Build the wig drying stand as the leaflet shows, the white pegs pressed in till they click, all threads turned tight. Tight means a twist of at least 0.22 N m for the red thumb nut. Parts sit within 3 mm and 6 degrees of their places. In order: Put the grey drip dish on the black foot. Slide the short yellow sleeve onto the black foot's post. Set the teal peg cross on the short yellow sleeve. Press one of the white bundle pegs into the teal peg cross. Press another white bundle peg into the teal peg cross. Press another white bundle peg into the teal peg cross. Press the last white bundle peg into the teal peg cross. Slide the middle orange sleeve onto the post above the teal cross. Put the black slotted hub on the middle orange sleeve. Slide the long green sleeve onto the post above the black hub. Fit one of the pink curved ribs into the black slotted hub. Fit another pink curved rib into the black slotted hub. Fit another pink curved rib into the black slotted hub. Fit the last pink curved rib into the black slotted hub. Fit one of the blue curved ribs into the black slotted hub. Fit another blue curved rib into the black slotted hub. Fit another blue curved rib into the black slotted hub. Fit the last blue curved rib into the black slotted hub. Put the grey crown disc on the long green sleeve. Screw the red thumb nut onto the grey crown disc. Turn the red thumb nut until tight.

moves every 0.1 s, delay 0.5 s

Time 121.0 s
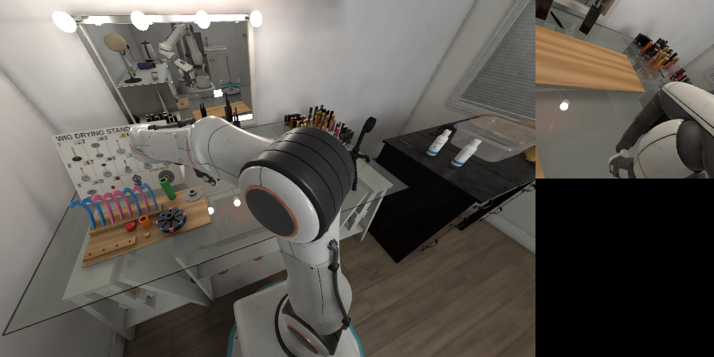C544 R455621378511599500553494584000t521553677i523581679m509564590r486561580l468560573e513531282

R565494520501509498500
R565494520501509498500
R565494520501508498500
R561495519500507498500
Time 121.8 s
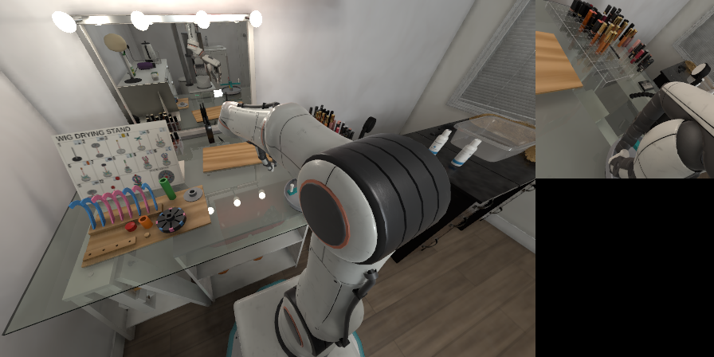C544 R512616395511599497573494569000t521553677i523581679m509564590r486561580l468560573e524529278

R504512502
R501508501
R500503500
R500501500
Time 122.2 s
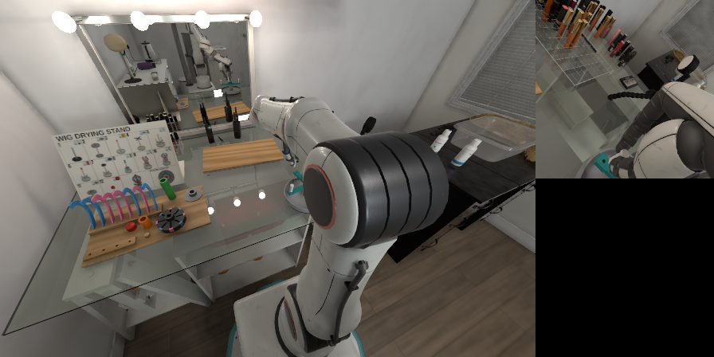C544 R532617401511599496578494562000t521553677i523581679m509564590r486561580l468560573e525530281

hold
hold
hold
hold
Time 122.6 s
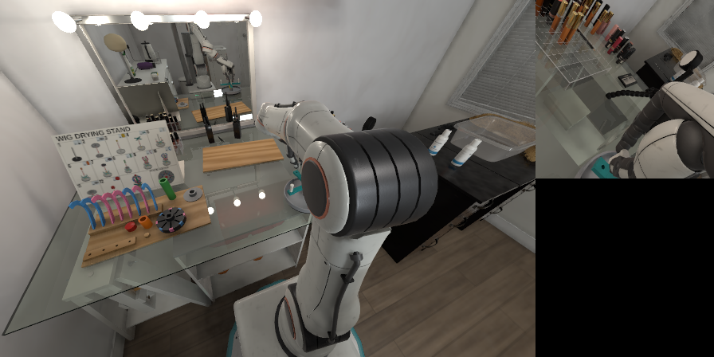C544 R534622402512599497578492562000t521553677i523581679m509564590r486561580l468560573e524530283

hold
R500500499
hold
hold
R500499499
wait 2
R500501499
R499502498501500501500
R499503498502500501500
R499503498502500501500
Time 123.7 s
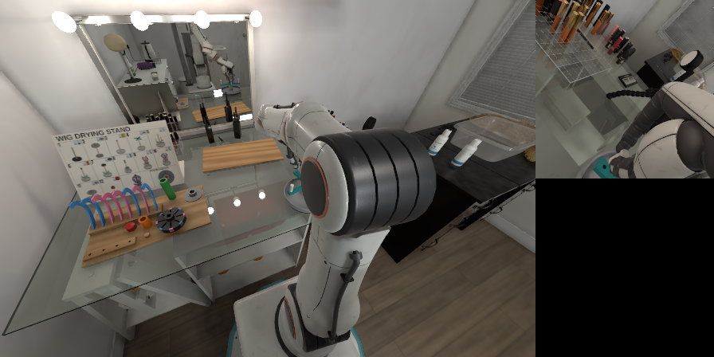C544 R534622402513599497578492562000t521553677i523581679m509564590r486561580l468560573e524530283

R500504498502500501500
R500504498
R500503499
hold
hold
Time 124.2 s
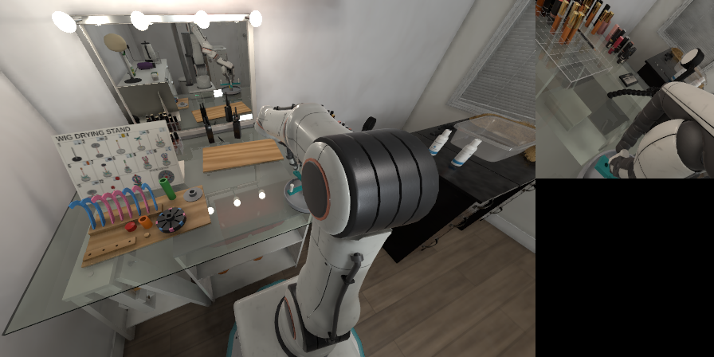C544 R533624402512599498578492561000t521553677i523581679m509564590r486561580l468560573e525530282

hold
R501501500
R501502500
R500503499
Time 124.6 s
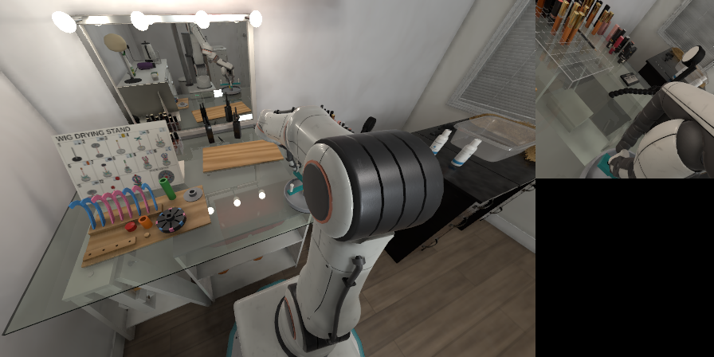C544 R533626401511599500579491561000t521553677i523581679m509564590r486561580l468560573e525530281

R500503499
hold
R501502500
hold
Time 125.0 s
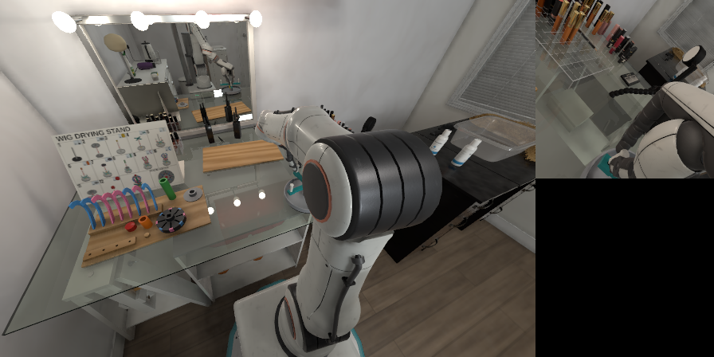C544 R533626402511599500579491561000t521553677i523581679m509564590r486561580l468560573e525530282

hold
R501503499t503517494i503483494
R501505499t504529488i505472488m500499501r500500501l501499501
R500507499t506539482i508462481m500499500
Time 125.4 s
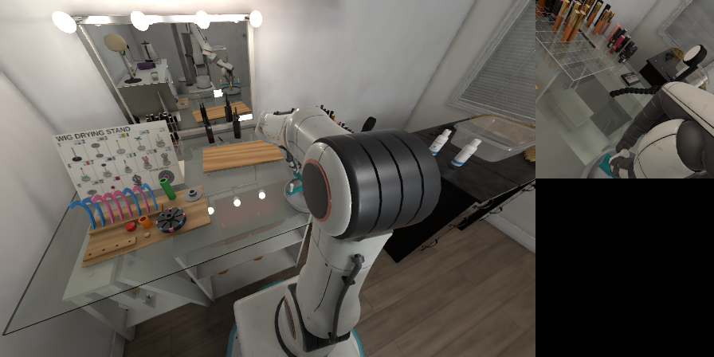C544 R533626402511599500579491561000t521554677i523581679m509564590r486561580l468560573e525530282

R500510499r500501500l501500500
R501512499m500500499
R501513499r500501499
R501511499m500501499l500500499
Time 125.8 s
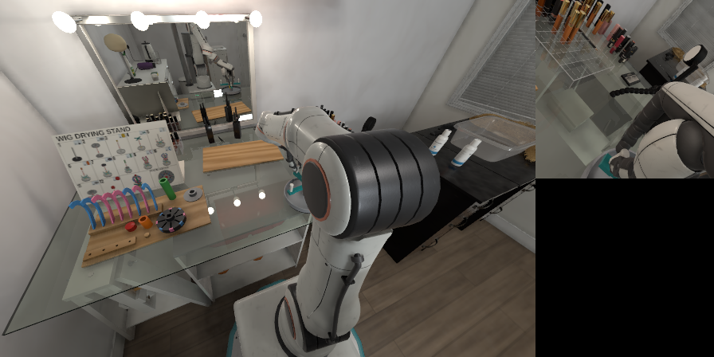C544 R533627402511599500579491561000t521554677i523581678m509564590r486561580l469559573e525530282

R501511499
R502509499
R502506499
R502503499
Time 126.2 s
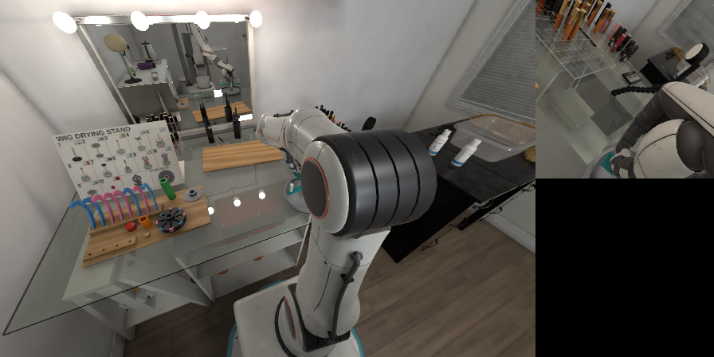C544 R533629402511599500579491561000t521555676i523580678m509564590r486561580l469559573e524530283

R501500498
hold
R501501499
hold
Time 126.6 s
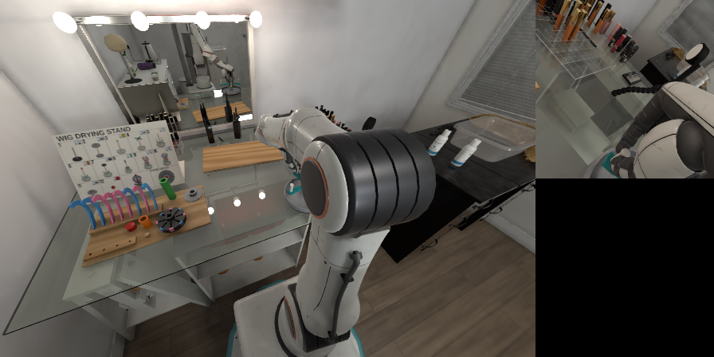C544 R533628402511599500579491561000t521555676i523580678m509564590r486561580l468559572e524530283

hold
R501499499
R501498499
R500497499t504538483m500500499r499500499
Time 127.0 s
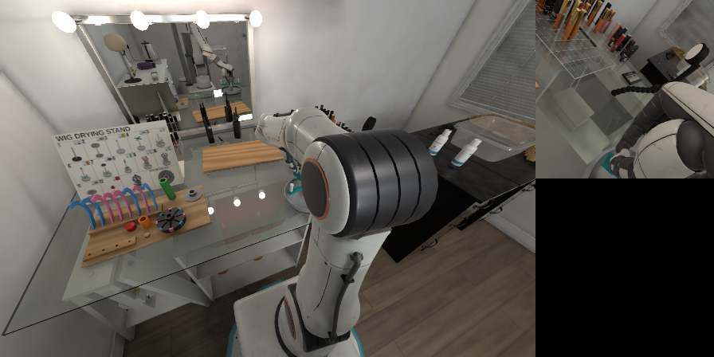C544 R533628402511599500579491561000t521555676i523580678m509564590r486561580l468559572e524530282

R500497499t503532487i506468486
Rt503525491i505475490m500500497r499501497l500501498
Rt502518494i503482494r500501498
Ri502482493m500500499l501500500
Rm500500501r500500501
hold
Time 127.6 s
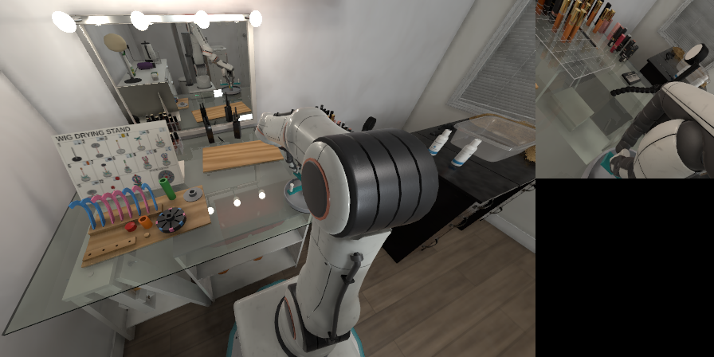C544 R533627402511599500579491561000t521554676i523580678m509565589r486561580l468559572e524530282

Rt502517494i503483494l500500501
Rt501508498i501492498
Rt500499500i500501500m500500499r500500499l500500499
Rt500499500
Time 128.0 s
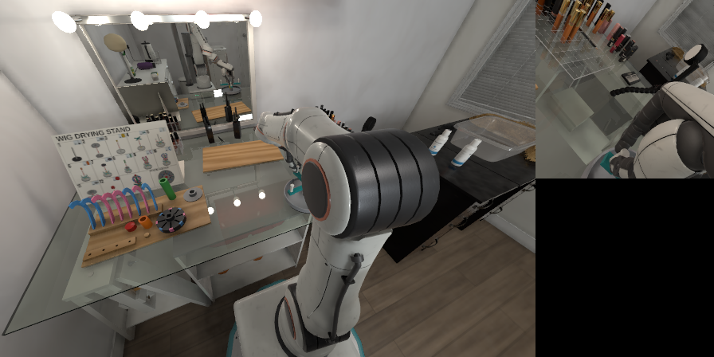C544 R533627402511599500579491561000t521554677i523581678m509565587r486562578l468560571e524530282

Rt500498500i500501500
Rt500498500i500502500
Rt500496500i499504500
Rt501493500i499507499m500499503r500496504l501499504
Rt501495500i499504500m500499508r500497508l502497509
Rm499498513r500496508l501498506
Ri500499500m499499508r500499509l501498508
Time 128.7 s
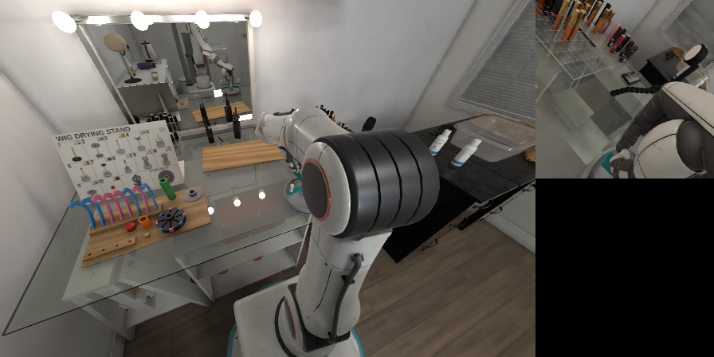C544 R533627402511599500579491561002t520551677i523583679m510565587r486561578l468560571e524530282

R500497499l501499506
R500494499m500499505r500501505
R500488499r500500503
R500482499t500499500m500499505l501500501
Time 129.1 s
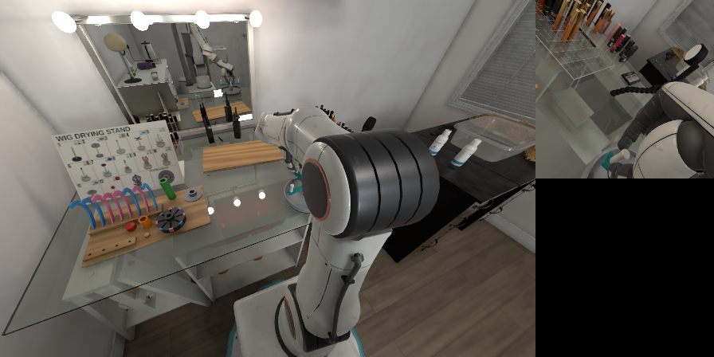C544 R533627402511599500579491561009t521545677i522589679m509563595r486558585l469557578e524530282

R495478498t500494500i499506500m500501503r500500502
R487479496501499501500t500488500i499512500r500500501
R474484494502498502500t500488500i499512500l500500501
R462491490503497504500i500508500m499500501
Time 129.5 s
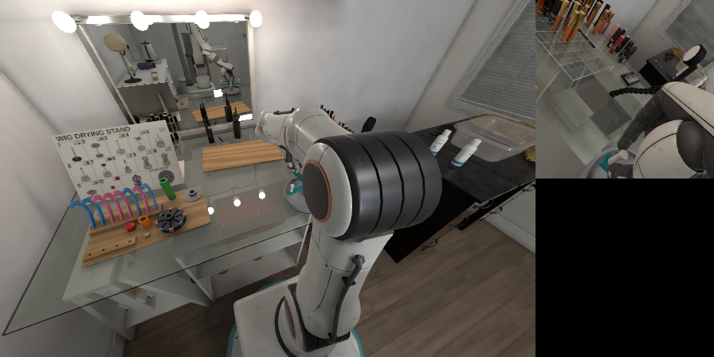C544 R533625401511599500579491561008t521545677i522588678m509561602r486557592l470556584e525529281

R449499487504495505500
R442505486504495505500
R439509485504495506500
R438509485504494507500
